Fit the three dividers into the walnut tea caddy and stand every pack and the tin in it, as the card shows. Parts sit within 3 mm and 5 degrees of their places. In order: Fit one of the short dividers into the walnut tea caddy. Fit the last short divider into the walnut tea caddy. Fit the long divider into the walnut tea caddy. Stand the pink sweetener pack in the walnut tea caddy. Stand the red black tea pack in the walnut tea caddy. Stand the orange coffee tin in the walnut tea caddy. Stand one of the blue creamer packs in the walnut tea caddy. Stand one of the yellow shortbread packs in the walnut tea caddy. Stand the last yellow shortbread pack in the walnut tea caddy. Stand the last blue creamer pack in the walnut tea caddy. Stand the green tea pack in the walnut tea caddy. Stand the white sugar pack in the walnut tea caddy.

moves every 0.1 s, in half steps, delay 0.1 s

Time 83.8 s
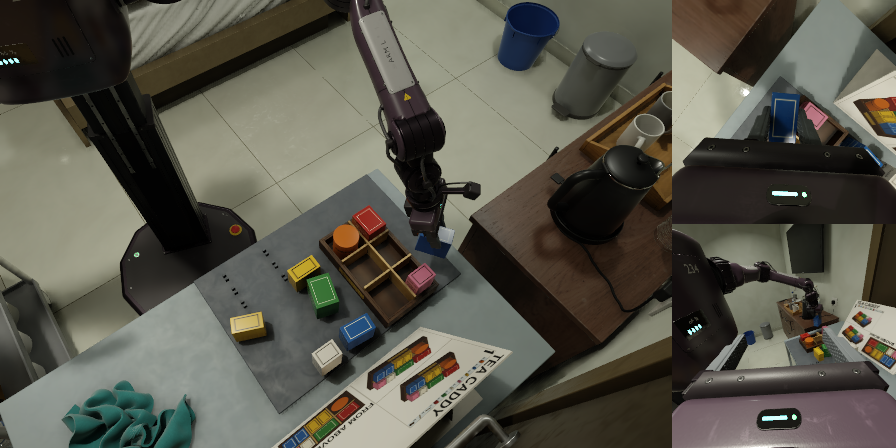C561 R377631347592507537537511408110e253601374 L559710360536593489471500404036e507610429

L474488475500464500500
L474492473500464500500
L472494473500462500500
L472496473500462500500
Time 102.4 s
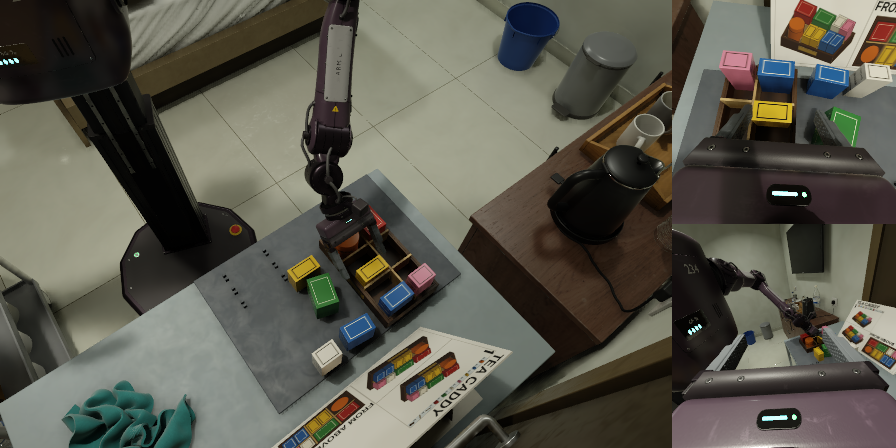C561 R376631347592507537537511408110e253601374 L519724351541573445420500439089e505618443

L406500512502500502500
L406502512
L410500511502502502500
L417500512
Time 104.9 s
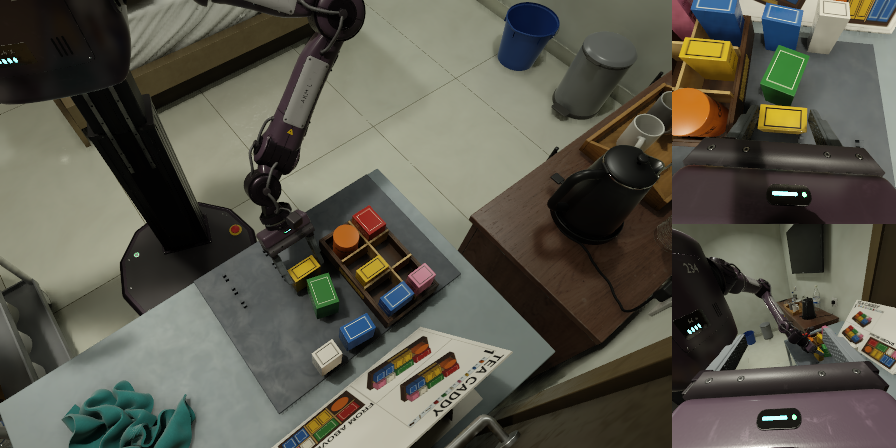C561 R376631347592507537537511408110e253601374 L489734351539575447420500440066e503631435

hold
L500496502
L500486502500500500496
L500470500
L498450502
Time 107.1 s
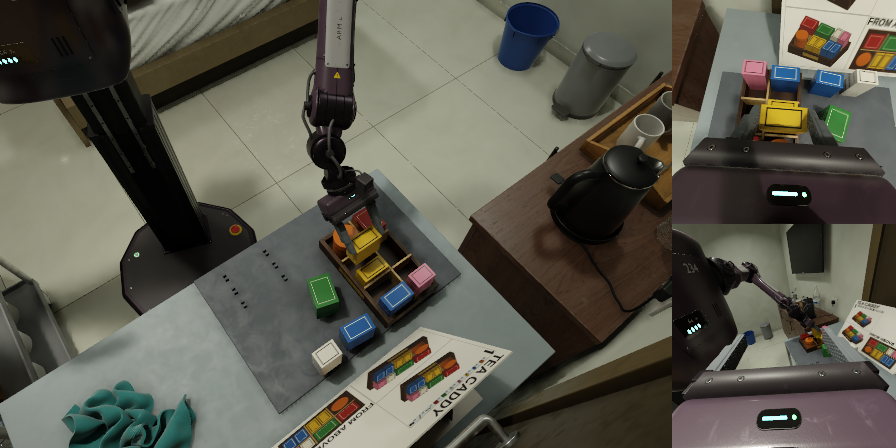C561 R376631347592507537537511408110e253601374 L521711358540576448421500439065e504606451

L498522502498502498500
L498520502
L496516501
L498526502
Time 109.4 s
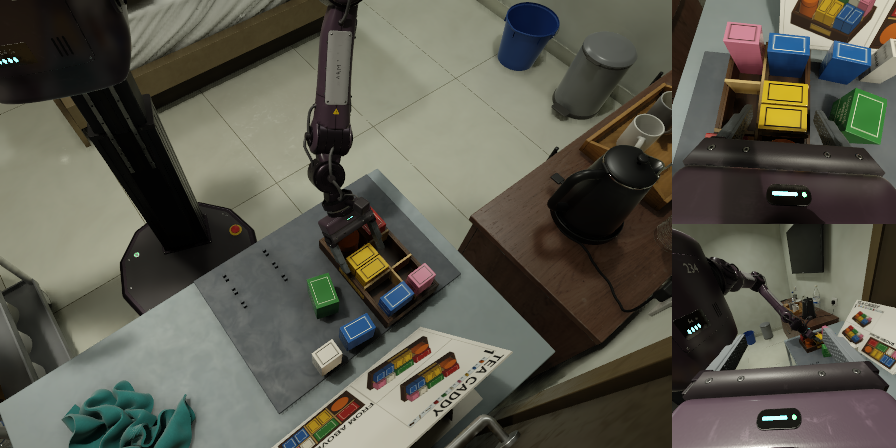C561 R376631347592507537537511408110e253601374 L522732358540575447420500440088e505620443

L497468497
L495452475498502498500
L490446445498506498500
L485456417497508497500
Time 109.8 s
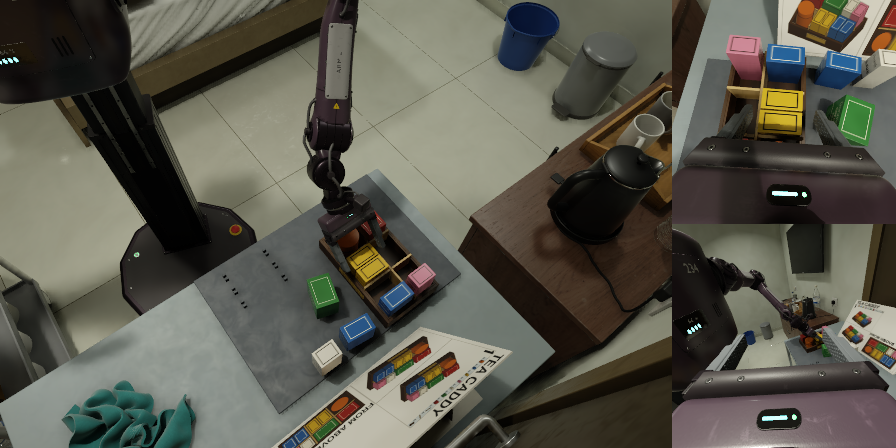C561 R376631347592507537537511408110e253601374 L521726355540574446420500440088e505617444

L482474404495510497500
L480490398493510497500e499540445
L482496397493510497500
L485504417495508497500
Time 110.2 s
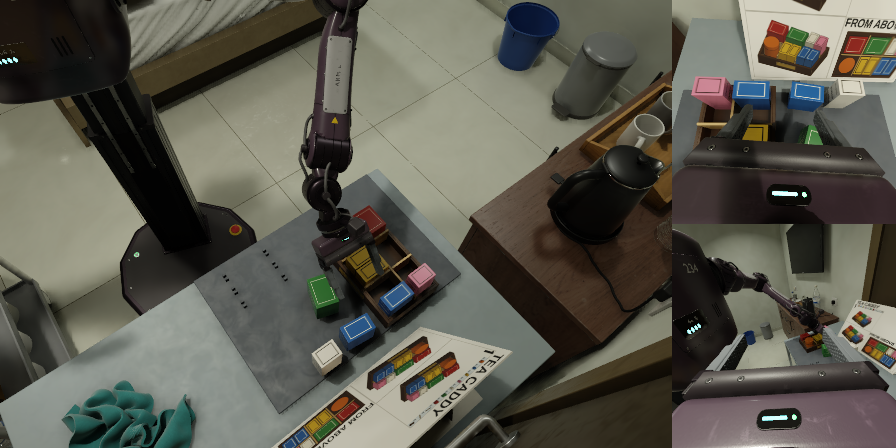C561 R376631347592507537536511408110e253601374 L518721335538572441416500446088e505623436

L489514449498506498500
L494514473
hold
hold
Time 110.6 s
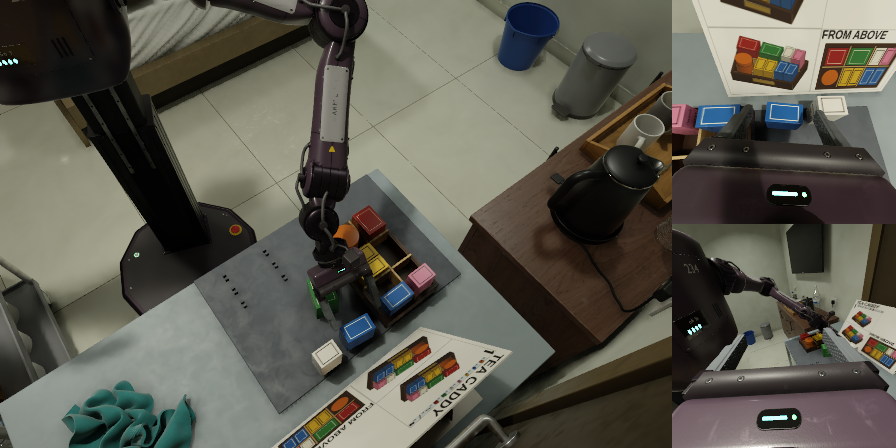C561 R376631347592507537536511408110e253601374 L516723321536570438413500450088e503630427

hold
hold
L498498502500500498500
L498500500
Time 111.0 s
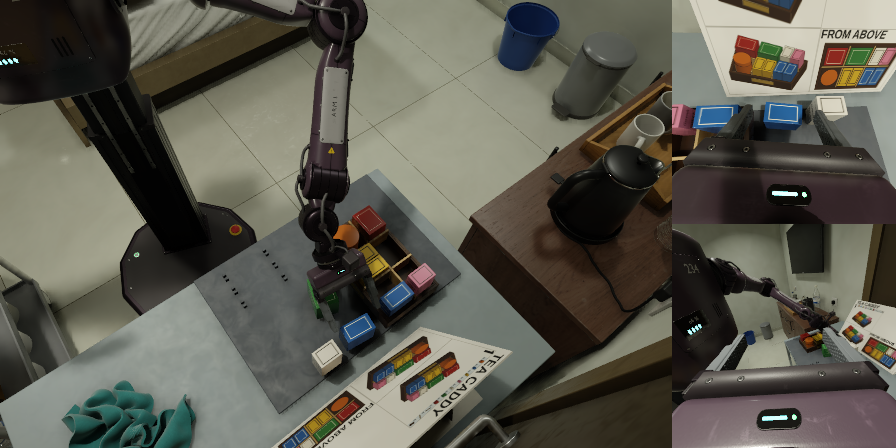C561 R376631347592507537537511408110e253601374 L516723321536570438413500450088e503630427

L501512496
L506524491
L507536486
L507540486
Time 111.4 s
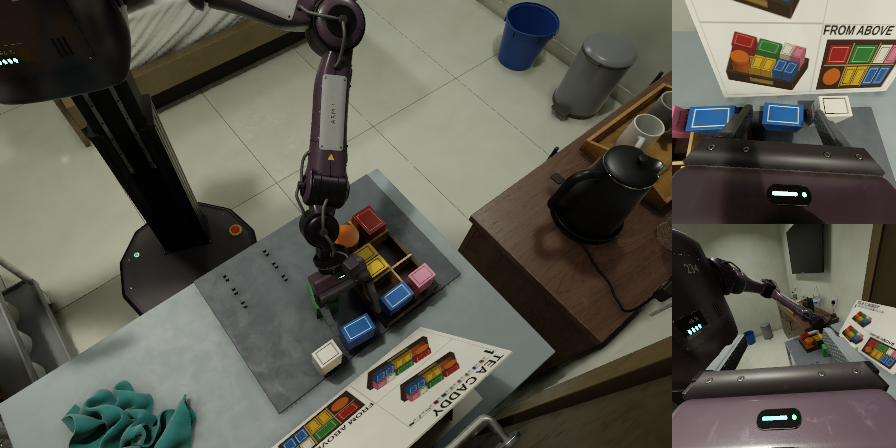C561 R376631347592507537537511408110e253601374 L517727319536569438413500450088e502632425

L506532489
L505520495
L500508500
L498500502
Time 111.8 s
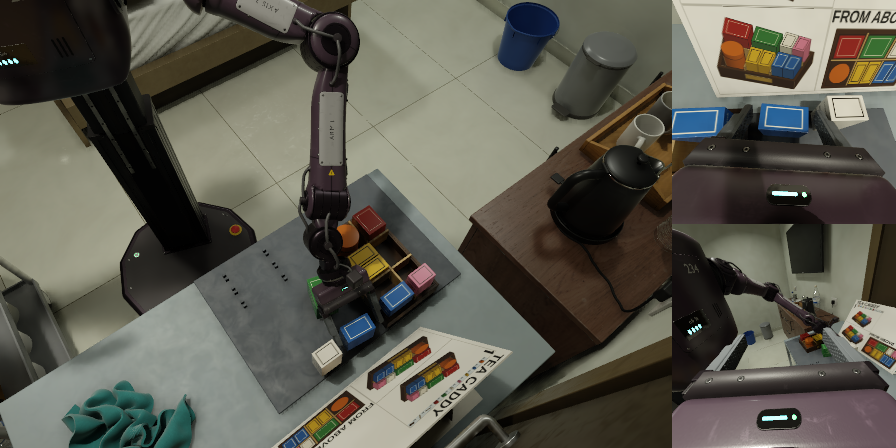C561 R376631347592507537536511408110e253601374 L518734317536570438414500450088e500637421

hold
hold
L498498500500500500475
L498498500
hold
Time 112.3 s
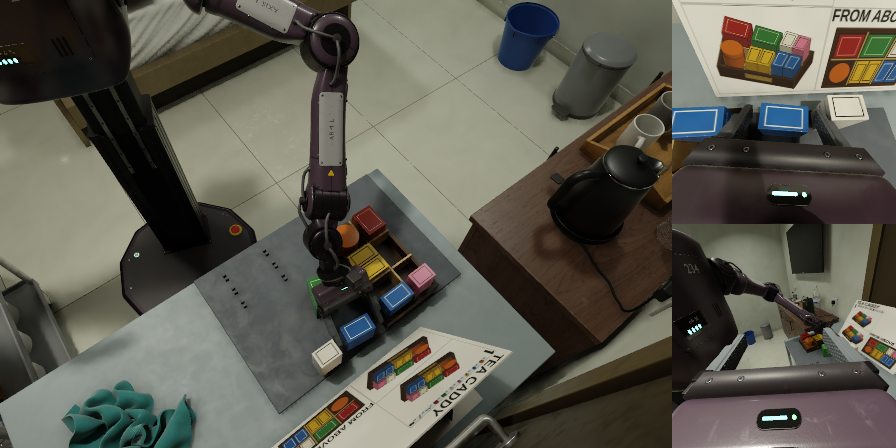C561 R376631347592507537537511408110e253601374 L518734317536570438413500450088e500637420

hold
hold
hold
L500496502
L500484502500500500496
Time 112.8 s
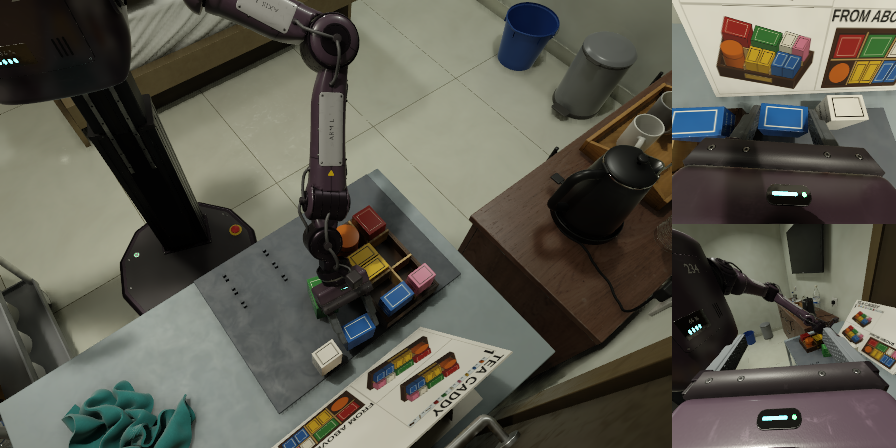C561 R376631347592507537537511408110e253601374 L518734317536570438413500450066e500637420

L500468502
L501448506498498500500
L504428511498496498500
L511416522500494500500
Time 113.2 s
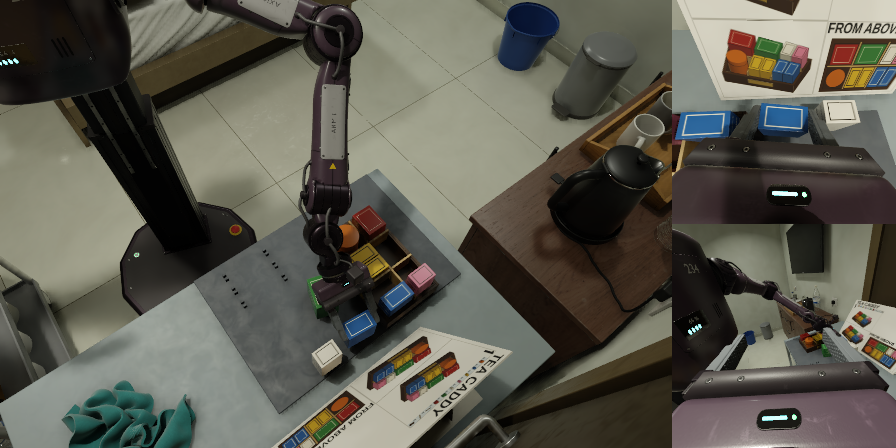C561 R376631347592507537537511408110e253601374 L518727317536569438414500449065e502634423

L520416537500492500500
L534434554500490500500
L544458571500490500500
L547482578500492500500
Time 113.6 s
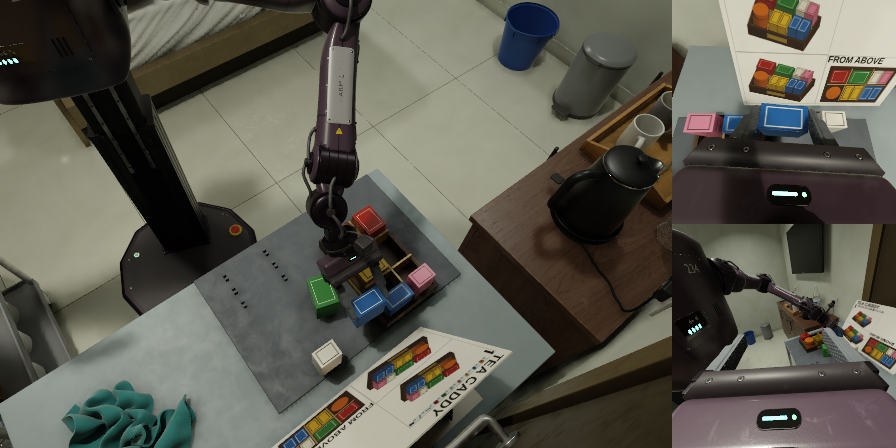C561 R376631347592507537537511408110e253601374 L523711325540569440417500444065e505623433

L544494574500492500500
L532498557500494500500
L520498535500496500500
L507498515
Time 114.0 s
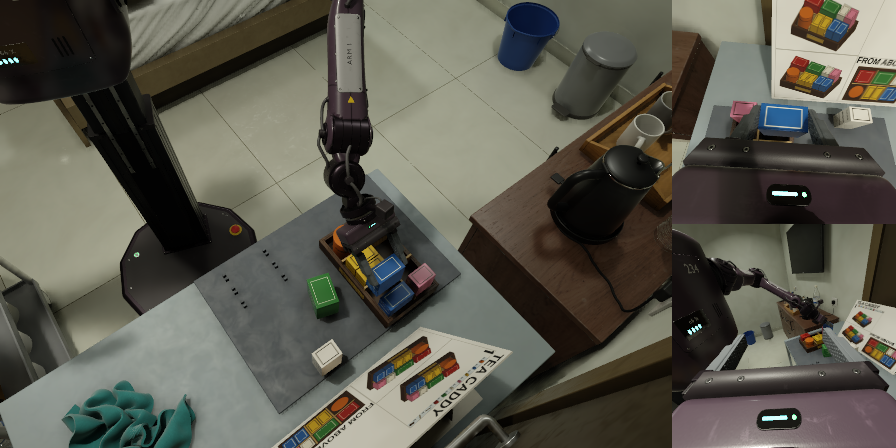C561 R376631347592507537537511408110e253601374 L532708340543569442420500440065e505615443

L501498504
hold
L498498502
hold
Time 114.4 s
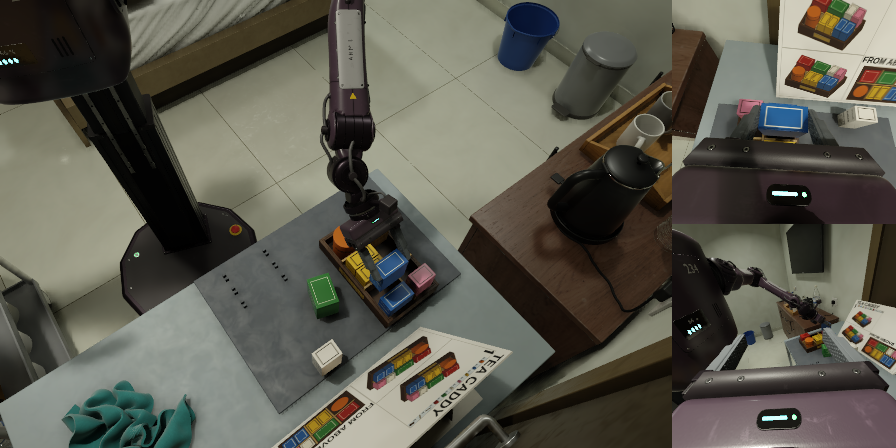C561 R376631347592507537537511408110e253601374 L534708342544569443421500439065e505614444

hold
hold
L497498503
hold
L498498502
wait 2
L498512500
L500524500
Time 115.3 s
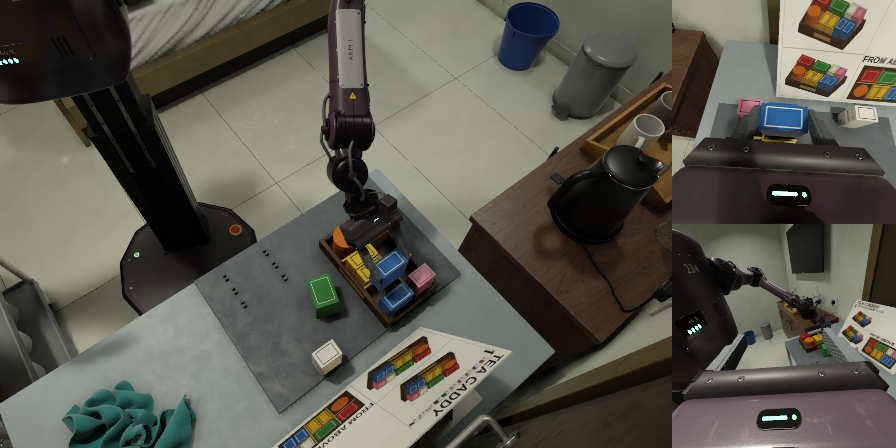C561 R376631347592507537537511408110e253601374 L534709342544569443421500439065e505614444

L498524500
L498518502
L498520502
L500524500
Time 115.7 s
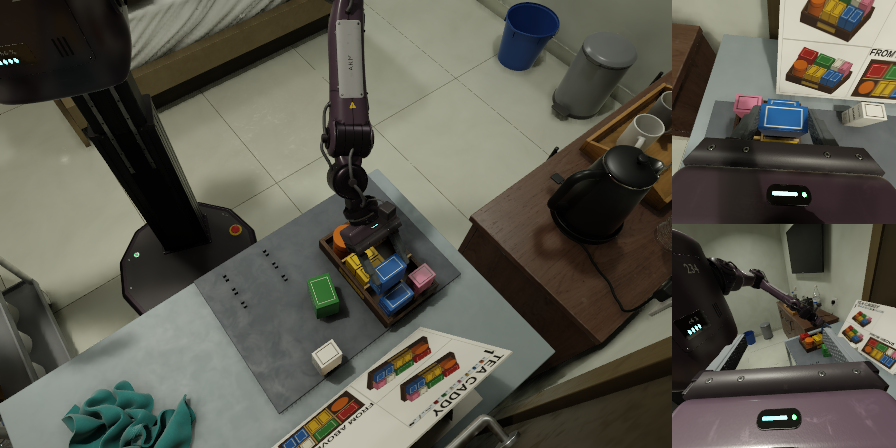C561 R376631347592507537536511408110e253601374 L534714342544569443421500439065e505616442

L500526500
L500528500
L498530502
L499530504
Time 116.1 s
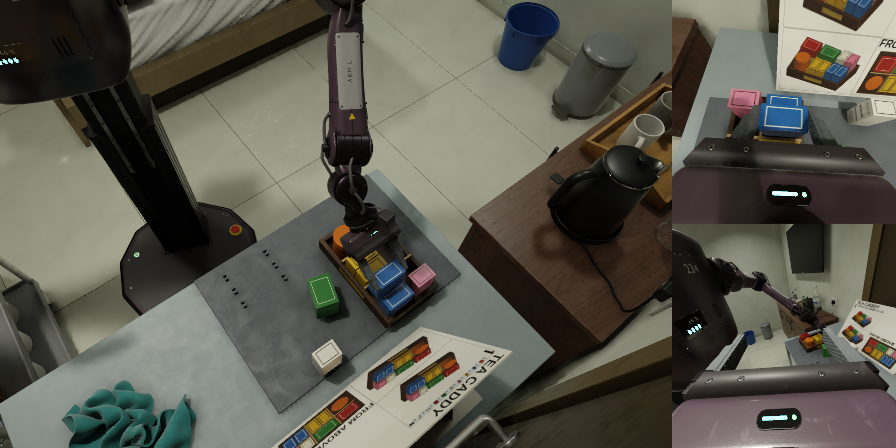C561 R376631347592507537536511408110e253601374 L534721342544569443421500439065e505620440

L499530504
L497532503
L497528503
L498522502
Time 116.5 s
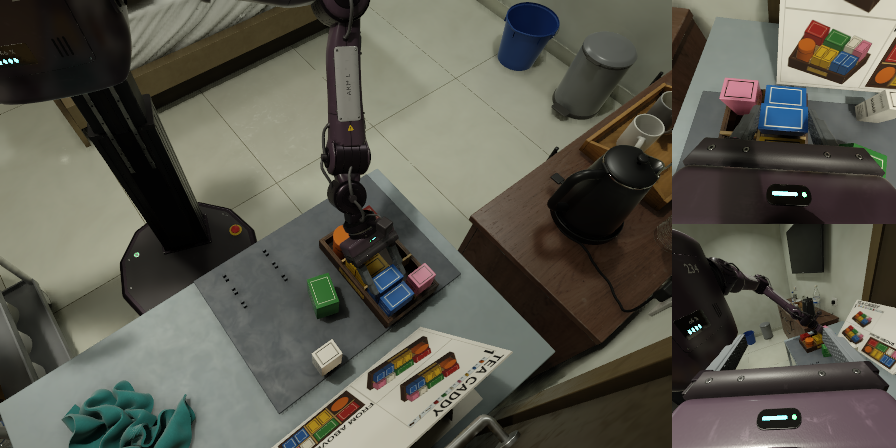C561 R376631347592507537536511408110e253601374 L534729342544569443421500439065e504625437

L498514502
L498508502e500502490
hold
hold
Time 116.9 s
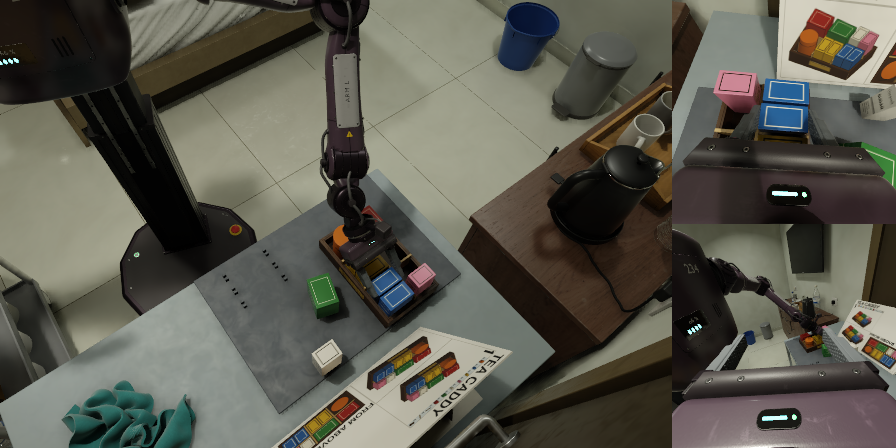C561 R376631347592507537537511408110e253601374 L534732342544569443421500439065e504627435

hold
hold
hold
L500498500
hold
hold
L498498500500500500519
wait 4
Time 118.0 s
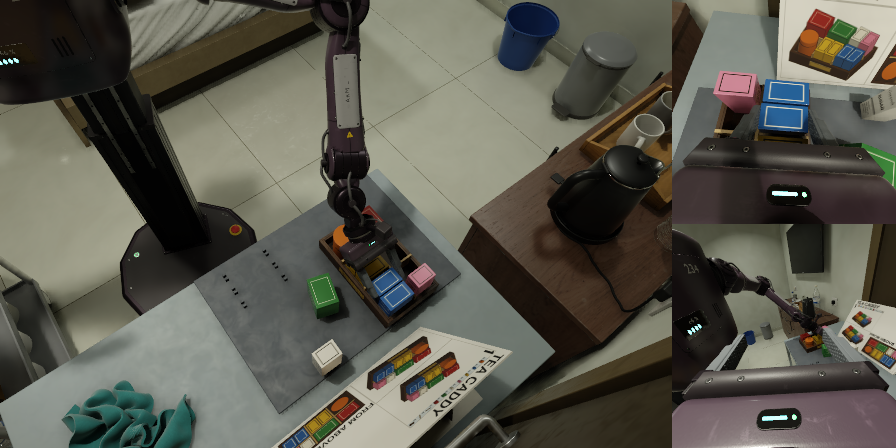C561 R376631347592507537537511408110e253601374 L534732342544570443421500439065e504627435

hold
L498494500
L498476500
L494456501500502500500
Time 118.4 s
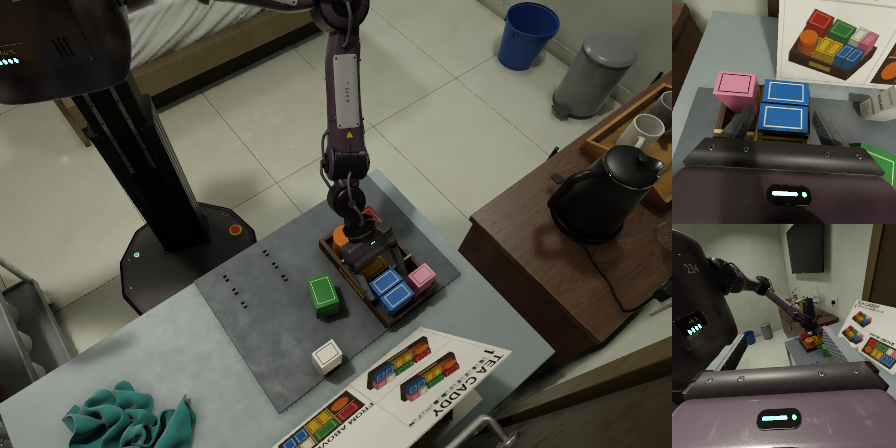C561 R376631347592507537537511408110e253601374 L534731342544570443421500439084e504627435

L464448504502510502500
L431450502502516502500
L408468501502522502500
L396488500502526502500
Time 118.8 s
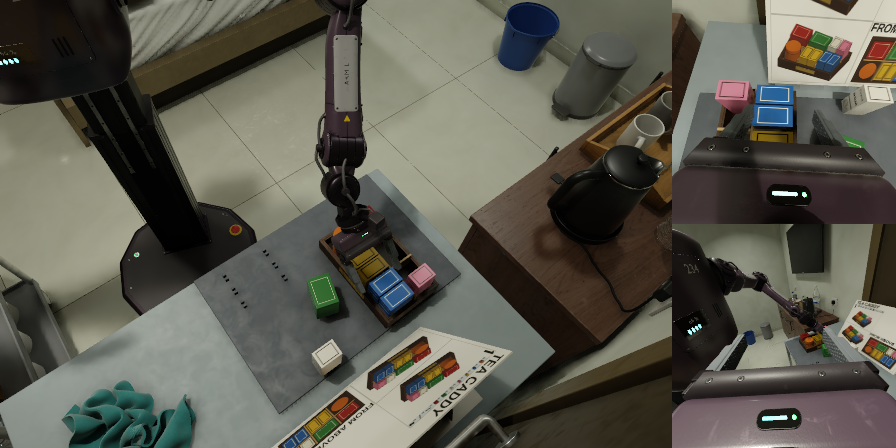C561 R377631347592507537537511408110e253601374 L526721342540570441417500444084e505620440

L392500500504526501500
L398504499504524501500
L424512500502518502500
L453518502500512502500
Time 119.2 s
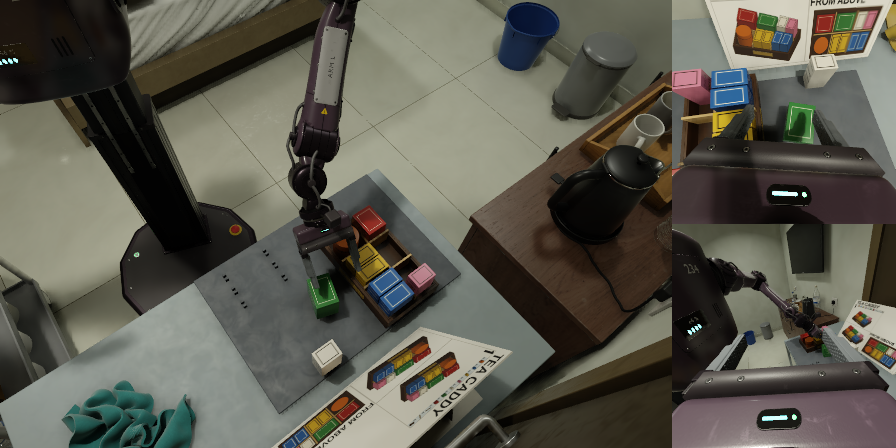C561 R376631347592507537537511408110e253601374 L504720341527573437408501461084e505619441

L478514503500506502500
hold
hold
hold
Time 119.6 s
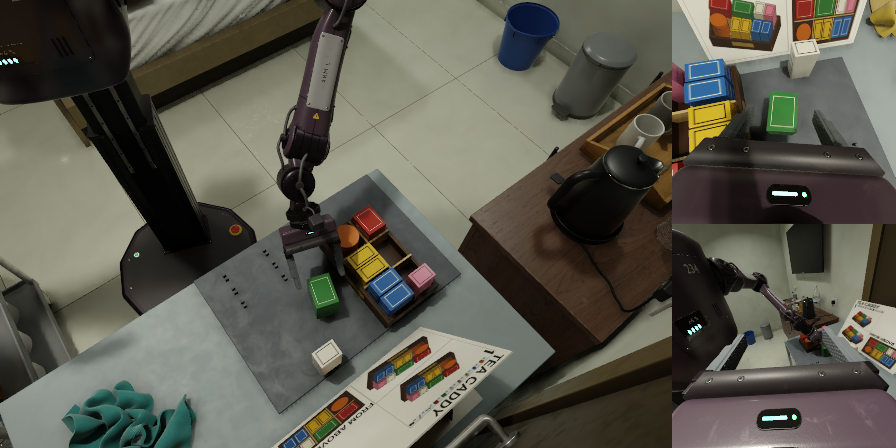C561 R376631347592507537537511408110e253601374 L497723341523573436406500466084e505621440

L504514491
L508530480
L506532480
L505524485
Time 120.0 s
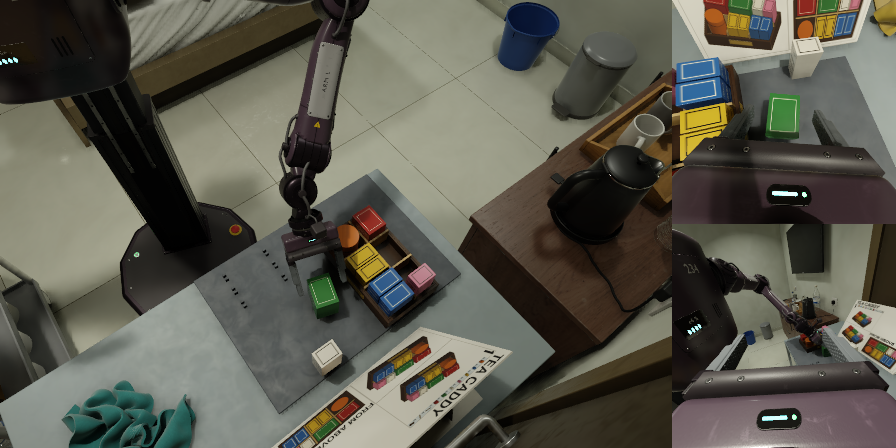C561 R376631347592507537536511408110e253601374 L499728338523573436406500466084e504624437

L503512493
hold
hold
hold
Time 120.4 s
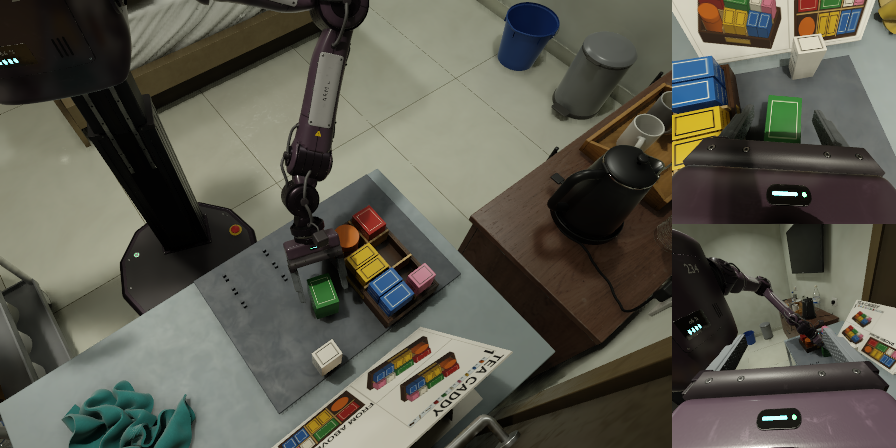C561 R376631347592507537537511408110e253601374 L499730337523573436406500466084e504627435

L500498500500500500463
L500498500
hold
hold
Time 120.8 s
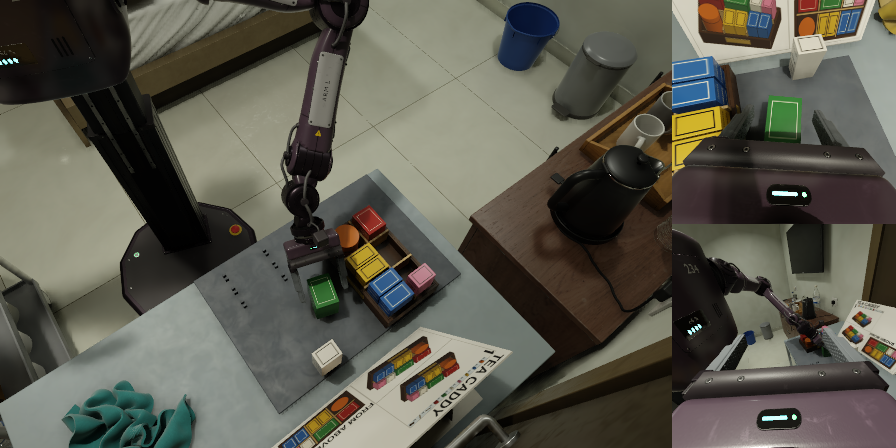C561 R376631347592507537537511408110e253601374 L499730336523573436406500466084e504627435

hold
hold
hold
L500500502500500500496
L500496502
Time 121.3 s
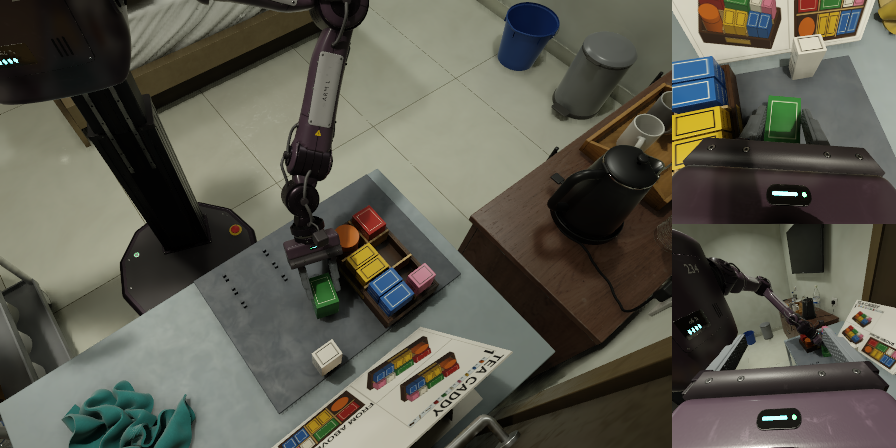C561 R376631347592507537537511408110e253601374 L499730337523573436406500466050e504627435

L500484502
L500464502
L506440507500498500500
L515420513500494500500
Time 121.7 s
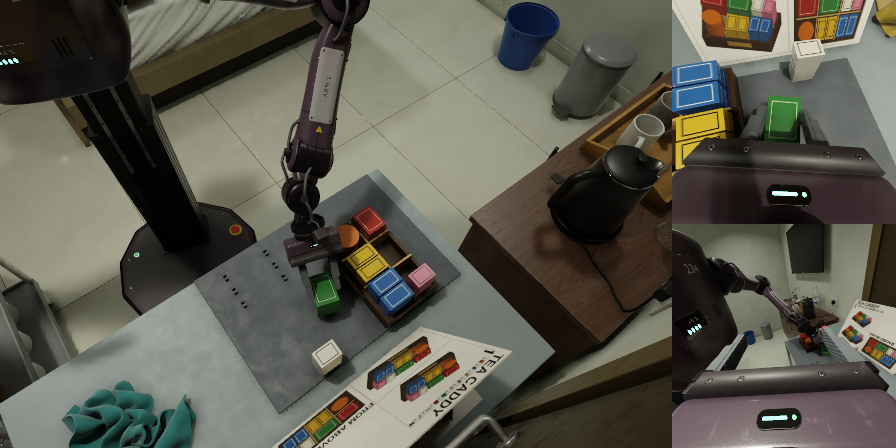C561 R376631347592507537537511408110e253601374 L500727337523573436406500466049e504625437

L532414524500488500500
L549420539500484500500
L568438551500482500500
L580460559500482500500
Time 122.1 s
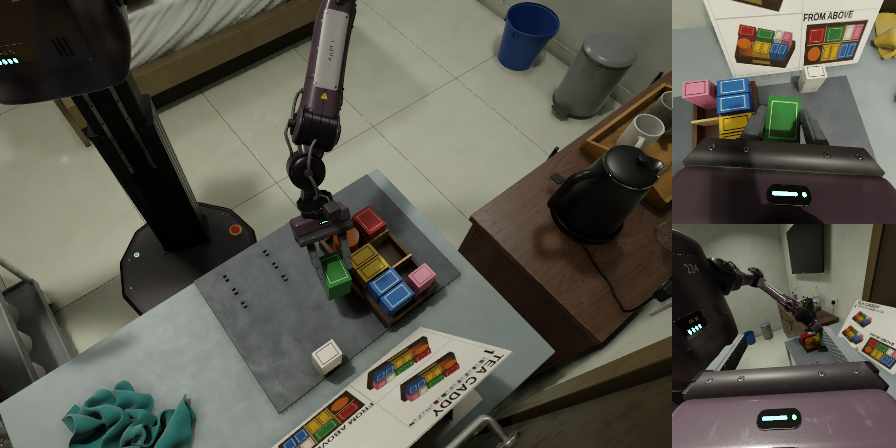C561 R376631347592507537537511408110e253601374 L507709342528573438409500459049e505612446

L587482563500482500500
L589494563500480498500
L587502563500482498500
L578504559500486500500e494488518
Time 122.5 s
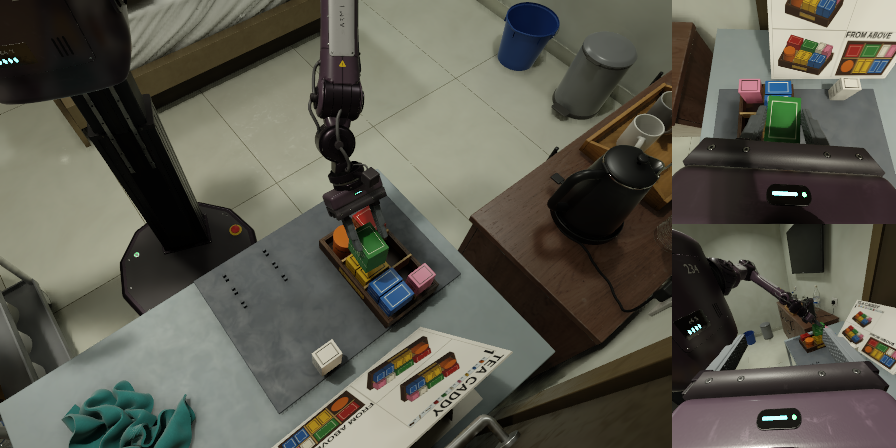C561 R376631347592507537537511408110e253601374 L525704355537573443416500446049e503602454

L554510542500490500500
L527514521
L509512512
L500502502500498498500
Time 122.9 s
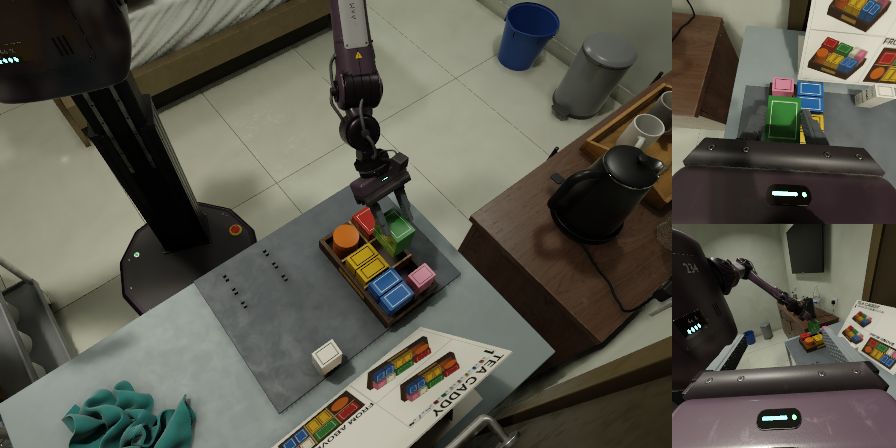C561 R376631347592507537537511408110e253601374 L538706365541573446420500440049e502601456

hold
L496498501500500500500
hold
hold
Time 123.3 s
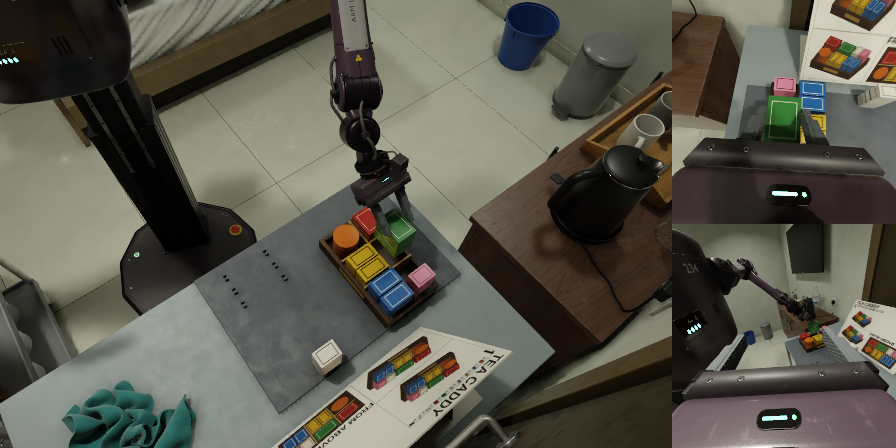C561 R376631347592507537537511408110e253601374 L538707365542573446421500439049e502601455

L498512502
L498526500
L498538500
L498544502
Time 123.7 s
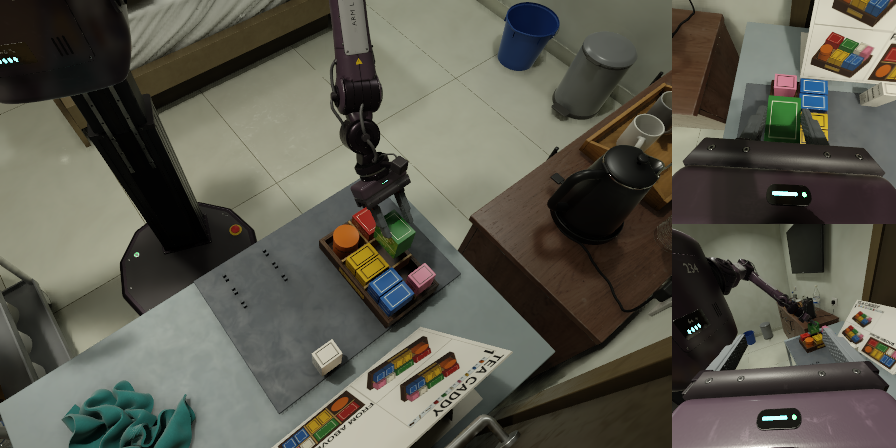C561 R376631347592507537537511408110e253601374 L538710365542573446421500439049e503603454

L497544503
L496540501
L496538501
L496534501
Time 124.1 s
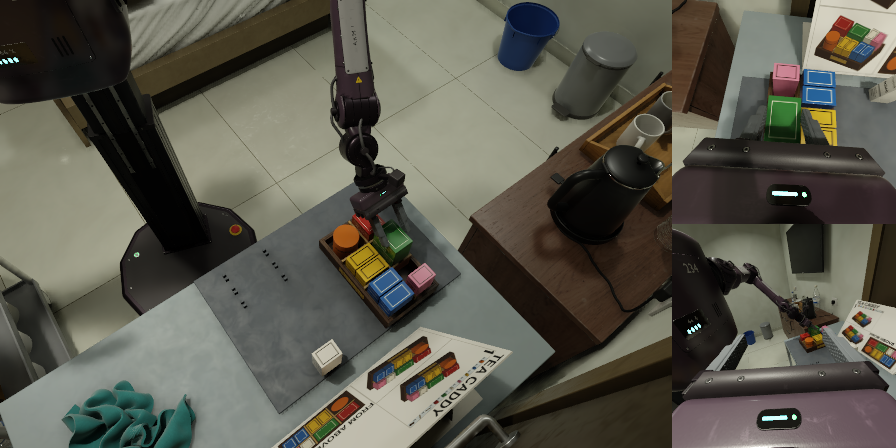C561 R376631347592507537536511408110e253601374 L538720365541573446421500439049e504609450

L498528502
L498522502
L498514502
L498506500
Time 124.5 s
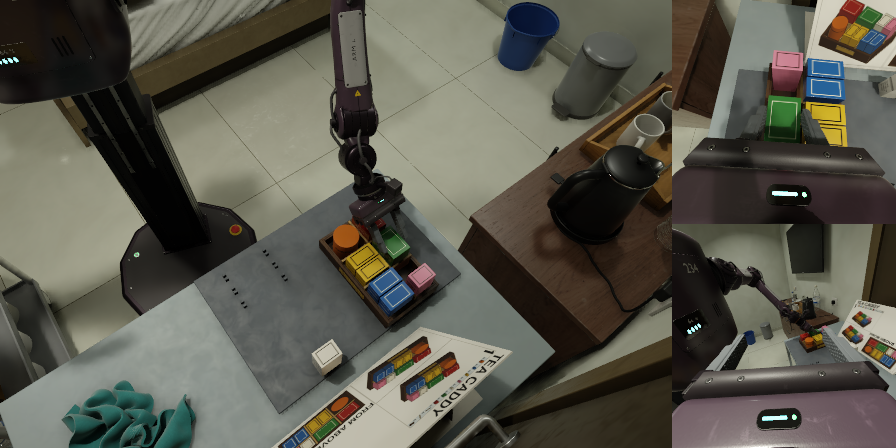C561 R376631347592507537536511408110e253601374 L538727365542573446421500439049e505613447

hold
hold
L498498502500500502524
hold
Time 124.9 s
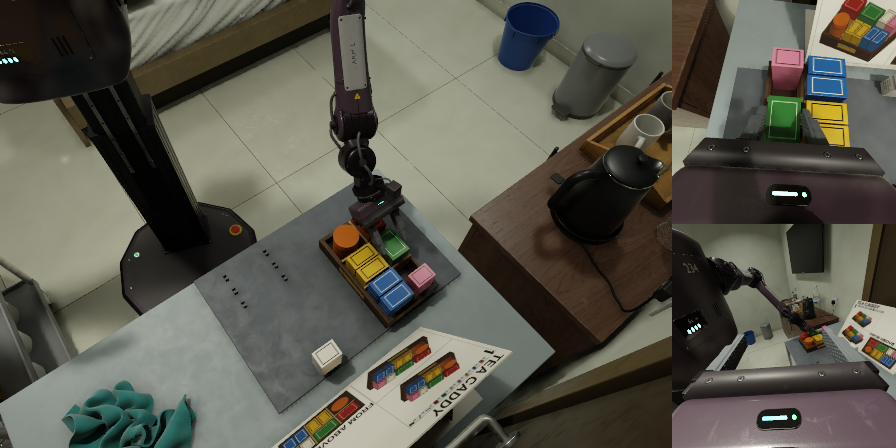C561 R376631347592507537537511408110e253601374 L538728365541573446421500439049e505614446

hold
hold
hold
hold
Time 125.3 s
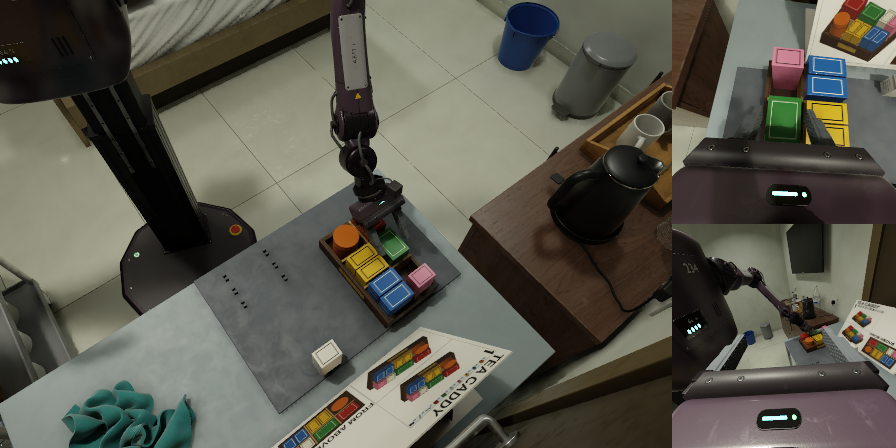C561 R376631347592507537537511408110e253601374 L538728365541574446421500439068e505614446

L496494501
L495480497
L489464488500502498500
L472458465498502498500
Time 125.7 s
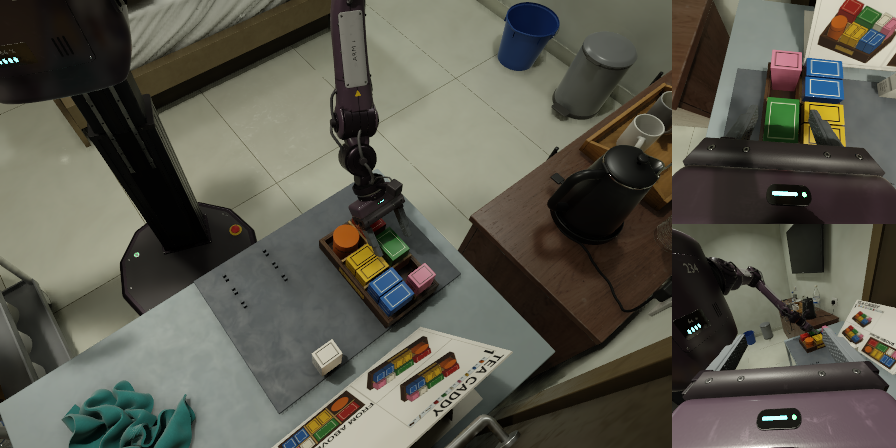C561 R377631347592507537537511408110e253601374 L538726364541574446421500439073e505613447

L457462440498500498500
L447478423498500498500
L444490418
L442496418498502498500
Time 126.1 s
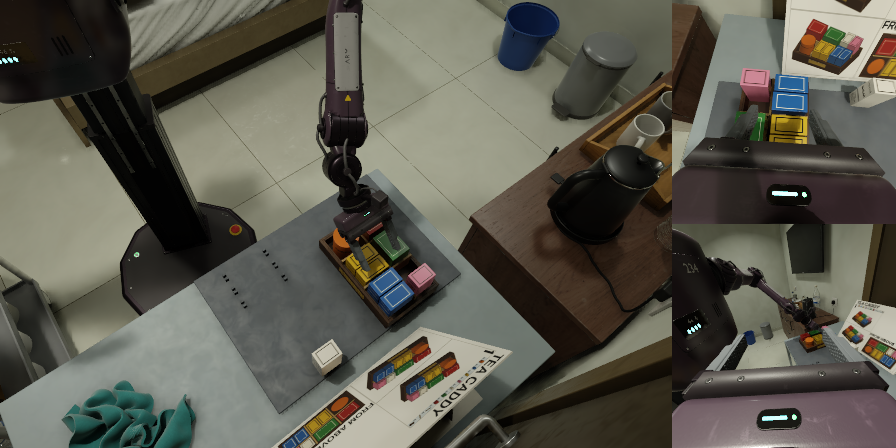C561 R376631347592507537537511408110e253601374 L528719350541572445420500440073e505614445

L440498419497502497500
L440498421
L442496420498500498500
L442498420496500499500
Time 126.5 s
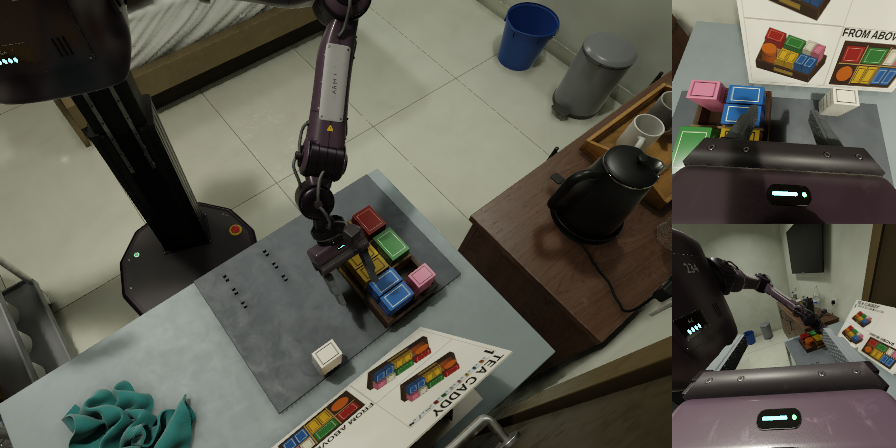C561 R376631347592507537537511408110e253601374 L516719331542571443420500441073e505623435

L442498420496502499500
L445498422498502498500e482536432
L448502427498500498500
L460508447498500498500
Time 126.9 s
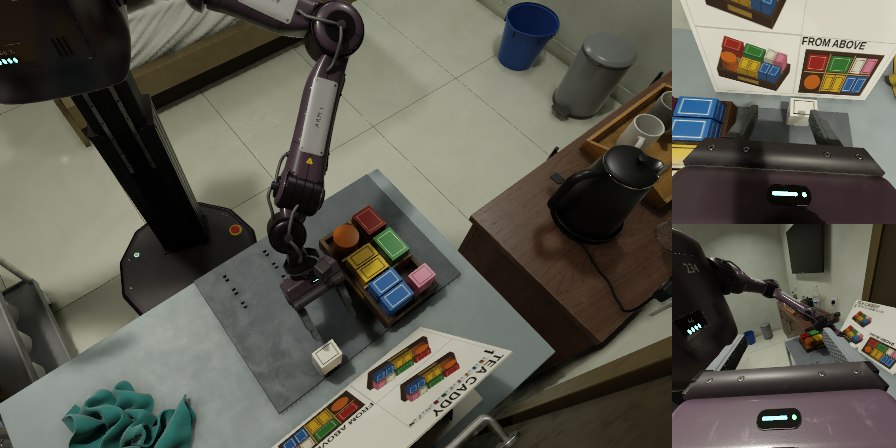C561 R376631347592507537536511408110e253601374 L504719313542569441419499441073e502632421

L475516470
L490512490
hold
L501498504
